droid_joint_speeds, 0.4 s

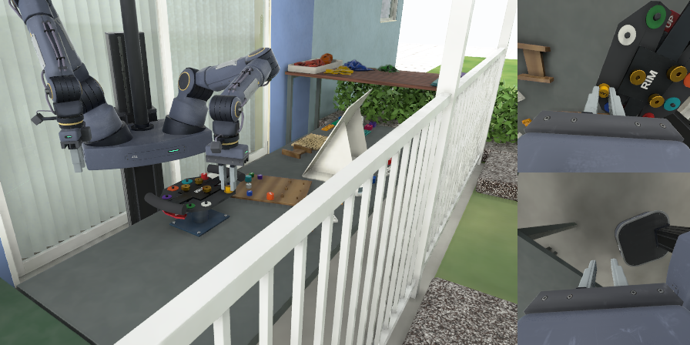R joints -13 13 -22 130 -25 38 117, 319 -262 158, 0 0 -100, -96 28 0, 27. L joints 15 66 51 76 -69 77 1, 565 104 117, 1 1 -100, -72 -69 -1, 17. Torso joints 536. Base. Camera 1524 -306 597, -81 43 -39, 47 88 0

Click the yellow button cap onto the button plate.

[0.00, 0.00, 0.00, 0.01, 0.00, 0.00, 0.00, 0.76, -0.02, -0.07, 0.02, 0.00, 0.06, 0.05, -0.01, 1.00, 0.001, 0.000, 0.000, 0.000]
